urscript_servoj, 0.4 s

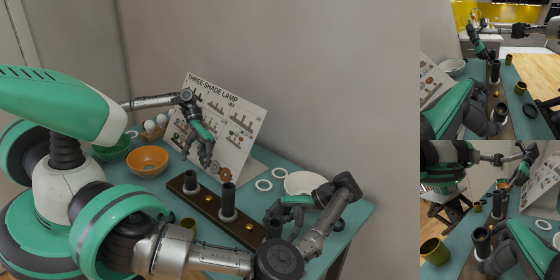R joints 77 55 -66 65 123 -115 -59, 431 -325 74, -62 0 -79, 0 100 1, 44, tips 15 6 125, 15 87 126, 7 44 74, -10 41 65, -22 39 59. L joints 84 36 -72 85 124 -79 -17, 445 19 122, -59 -16 -79, -26 97 0, 45, tips 15 -6 124, 15 -87 126, 6 -44 74, -10 -40 66, -21 -39 60. Torso joints 225. Base. Camera -140 -652 823, 57 59 -57, 71 -70 -1
servoj([1.3474, 0.9542, -1.1566, 1.1271, 2.1518, -2.0004, -1.0283]) # right
rq_move(138) # right
set_thumb([0.015, 0.006, 0.125]) # right
set_index([0.015, 0.087, 0.126]) # right
set_middle([0.007, 0.044, 0.074]) # right
set_ring([-0.010, 0.041, 0.065]) # right
set_little([-0.022, 0.039, 0.059]) # right
servoj([1.4627, 0.6278, -1.2511, 1.4900, 2.1668, -1.3701, -0.2929]) # left
rq_move(137) # left
set_thumb([0.015, -0.006, 0.124]) # left
set_index([0.015, -0.087, 0.126]) # left
set_middle([0.006, -0.044, 0.074]) # left
set_ring([-0.010, -0.040, 0.066]) # left
set_little([-0.021, -0.039, 0.060]) # left
set_torso([0.225])
set_base([0.000, 0.000, 0.0000])

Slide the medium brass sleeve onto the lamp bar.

servoj([1.6269, 0.9167, -1.4687, 1.0239, 2.3130, -2.0131, -1.0532]) # right
set_ring([-0.010, 0.040, 0.065]) # right
set_little([-0.021, 0.039, 0.059]) # right
servoj([1.4632, 0.6280, -1.2511, 1.4916, 2.1666, -1.3695, -0.2915]) # left
rq_move(136) # left
set_thumb([0.016, -0.006, 0.124]) # left
set_index([0.015, -0.088, 0.126]) # left
set_little([-0.021, -0.040, 0.059]) # left
set_base([0.000, 0.000, -0.0001])
